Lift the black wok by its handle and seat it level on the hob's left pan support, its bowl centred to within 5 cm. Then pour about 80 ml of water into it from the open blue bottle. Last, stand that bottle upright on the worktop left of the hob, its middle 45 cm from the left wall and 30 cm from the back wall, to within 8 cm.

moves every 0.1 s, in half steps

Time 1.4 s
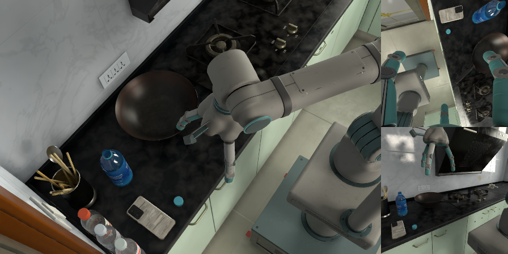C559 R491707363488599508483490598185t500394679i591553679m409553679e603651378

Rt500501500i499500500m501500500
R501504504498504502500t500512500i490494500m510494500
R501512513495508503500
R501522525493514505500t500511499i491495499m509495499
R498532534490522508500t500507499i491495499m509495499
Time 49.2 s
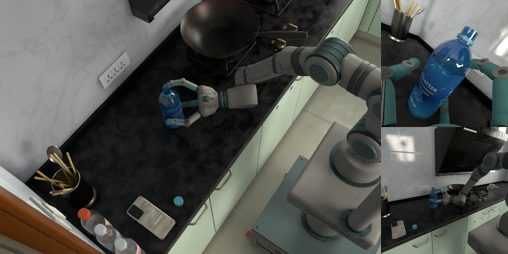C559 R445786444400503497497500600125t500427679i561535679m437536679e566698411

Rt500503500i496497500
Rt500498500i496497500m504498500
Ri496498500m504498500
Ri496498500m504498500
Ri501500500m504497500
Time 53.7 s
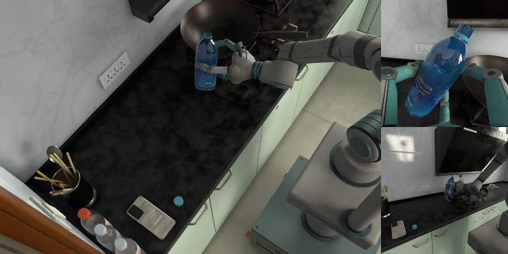C559 R483760472414520546550549572081t500437679i537522677m462522677e594670386

R506474526466502507500
R506478528464500506500
R505482532463500508500
R507486534465500509500
R509488535466500507500
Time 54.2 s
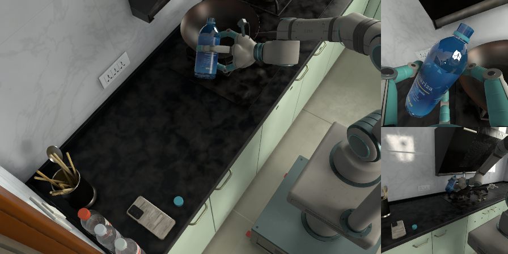C559 R485755480412528538545573551081t500437679i537522677m462523677e592664390

R508492537466500507500
R506494536466502507500
R507500534468502507500
R507502532470500507500
R507506530472500506500
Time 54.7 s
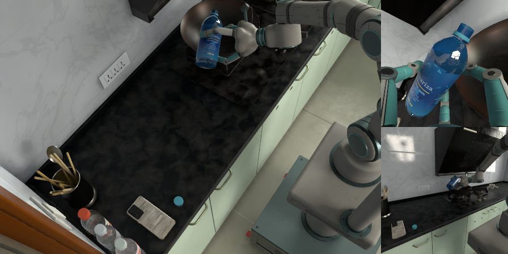C559 R487755491410533527540589523081t500437679i537522677m462523677e589663399

R506506528472502506500
R504508526472502506500
R506510526474500504500
R506510520481500504500
R503506513487500503500
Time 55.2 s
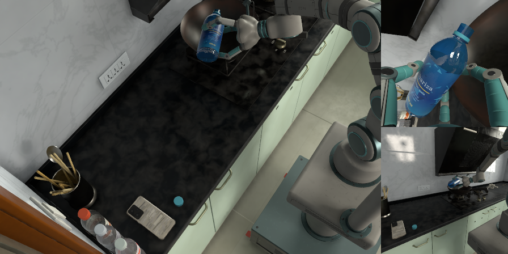C559 R488758497408535520536593502081t500437679i537522677m462523677e586665409

R501502506493500503500t500519497i489493497m512493496
R500498502498500502500
hold
Rt500519497i491490497m510489496
hold
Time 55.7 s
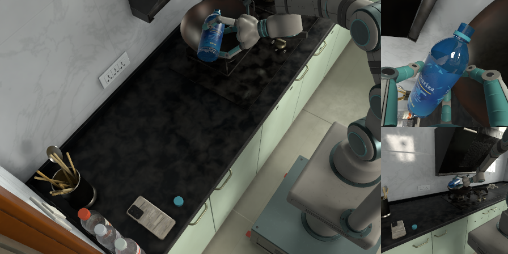C559 R488758497408534519535594500076t500440679i533525677m467526677e586666410

hold
hold
Rt500519497i491489496
hold
hold
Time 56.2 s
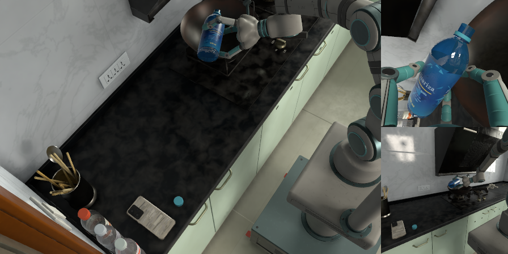C559 R488758497408534519535594500076t500440679i532525677m467526677e586666410

hold
R502500502494500501500
R503502503489498502500
R505504505485496503500
R505504507483496504500
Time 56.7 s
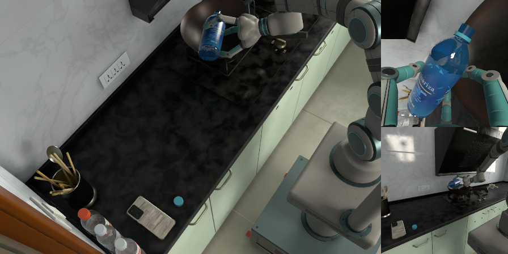C559 R489759498407535515534594493075t500440679i532525677m467526677e585666412

R502506509481498504500
R502506509481500504500
R503506507485500505500
R501504504489500504500
hold
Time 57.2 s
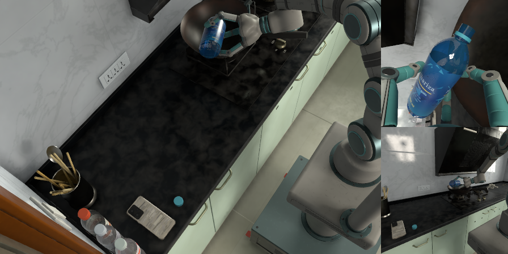C559 R489760500406533509531593479075t500440679i531525677m467526677e584669418

hold
R500500500
hold
hold
hold
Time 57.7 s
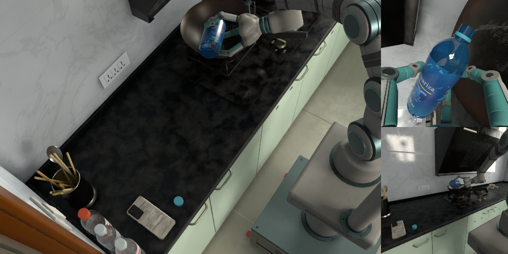C559 R489761500406533509531593479075t500440679i531525677m468526677e584669418

hold
hold
hold
hold
hold
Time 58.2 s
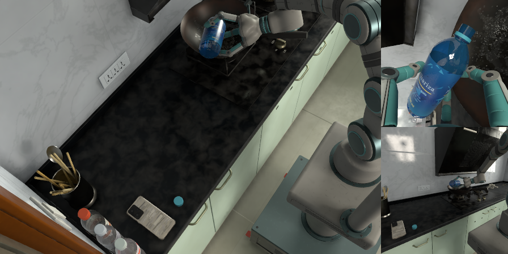C559 R489761500406533509531593479075t500440679i531525677m468526677e584669418

hold
hold
hold
hold
hold
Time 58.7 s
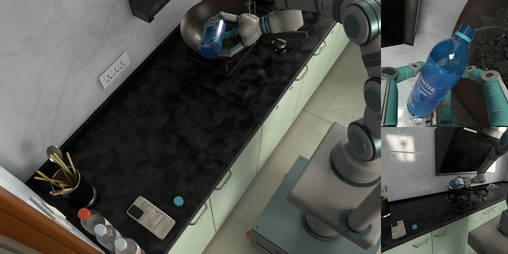C559 R489761500406533509531593479075t500440679i531525677m468526677e584669418

hold
hold
hold
hold
hold
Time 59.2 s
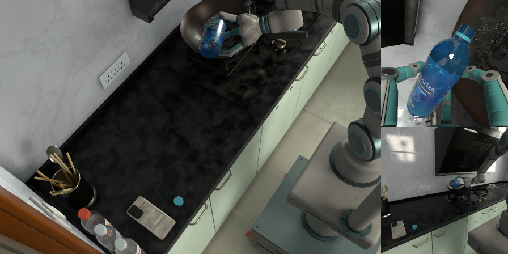C559 R489761500406533509531593479075t500440679i531525677m468526677e584669418

hold
hold
hold
hold
hold
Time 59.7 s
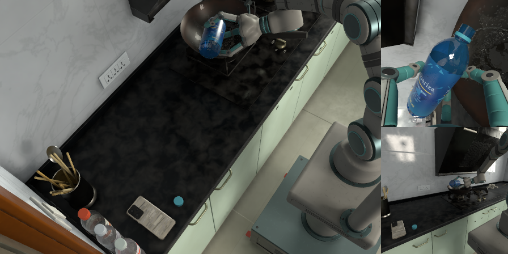C559 R489761500406533509531593479075t500440679i531525677m468526677e584669418

hold
hold
hold
hold
hold
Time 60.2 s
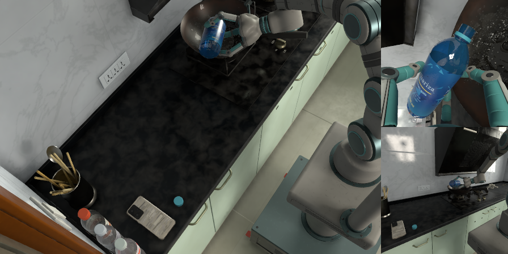C559 R489761500406533509531593479075t500440679i531525677m468526677e584669418

hold
hold
hold
hold
hold
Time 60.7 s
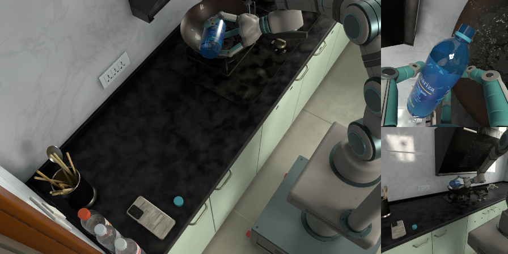C559 R489761500406533509531593479075t500440679i531525677m468526677e584669418

hold
hold
hold
hold
hold
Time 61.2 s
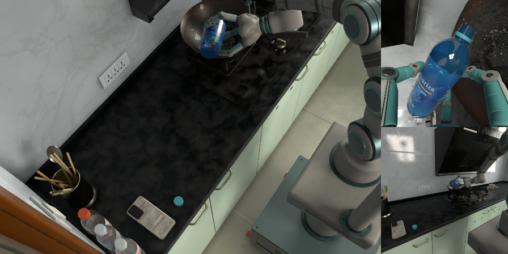C559 R489761500406533509531593479075t500440679i531525677m468526677e584669418

hold
hold
hold
hold
hold
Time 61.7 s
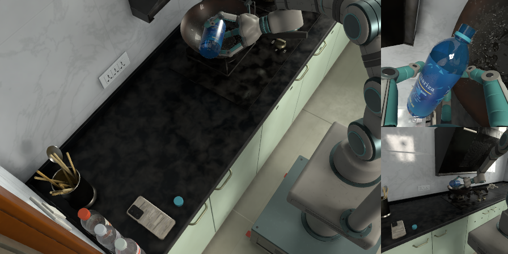C559 R489761500406533509531593479075t500440679i531525677m468526677e584669418

hold
hold
hold
hold
hold
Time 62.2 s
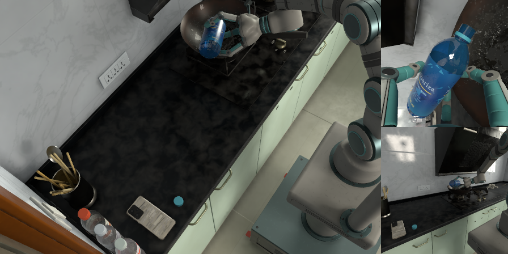C559 R489761500406533509531593479075t500440679i531525677m468526677e584669418

hold
hold
hold
hold
hold
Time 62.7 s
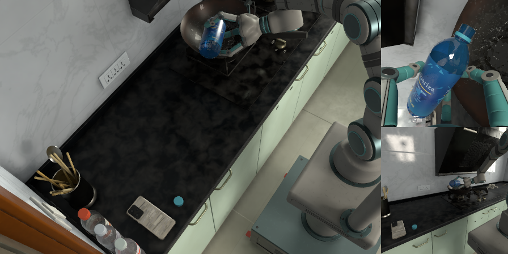C559 R489761500406533509531593479075t500440679i531525677m468526677e584669418

hold
hold
hold
hold
hold
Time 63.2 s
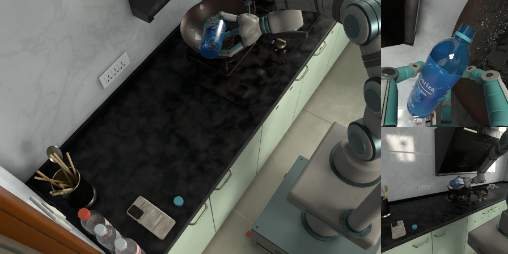C559 R489761500406533509531593479075t500440679i531525677m468526677e584669418

hold
hold
hold
hold
hold
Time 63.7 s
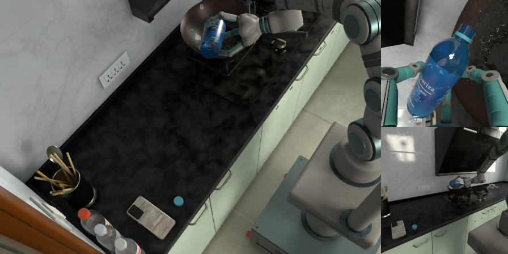C559 R489761500406533509531593479075t500440679i531525677m468526677e584669418

R502500502493500503500
R502502502489500504500
R502504502487500501500
R500502502489500502500
R500500502493500503500
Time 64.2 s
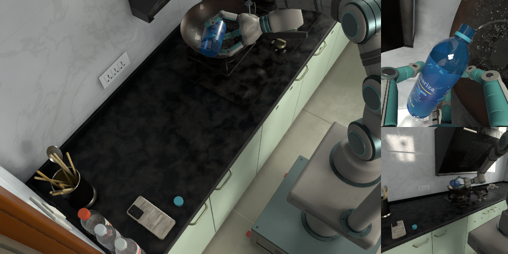C559 R489761500405532506529591470075t500440679i531525677m468526677e584670420

hold
hold
hold
hold
R500500500502500498500
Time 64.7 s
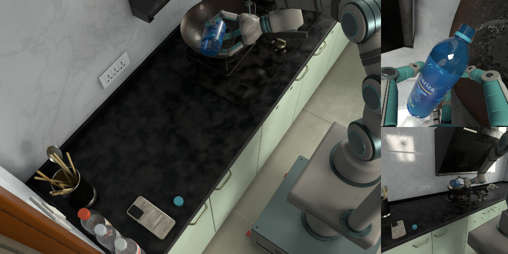C559 R489761500405532506529591470075t500440679i531525677m468526677e584670421

R500496498509500498500
R499492496517500496500
R498488491528500494500
R497482485532500493500
R496482481530500493500
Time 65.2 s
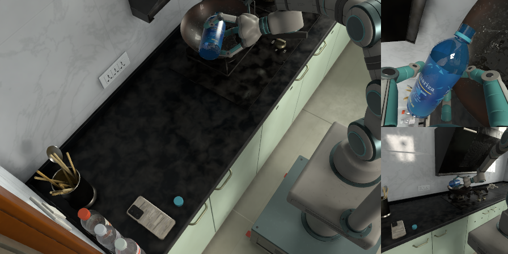C559 R489758498407534513533594490075t500440679i531525677m468526677e585667415

R496484481526500494500
R497490485517498498500
R498496491508498500500
R498498498502500498500
hold
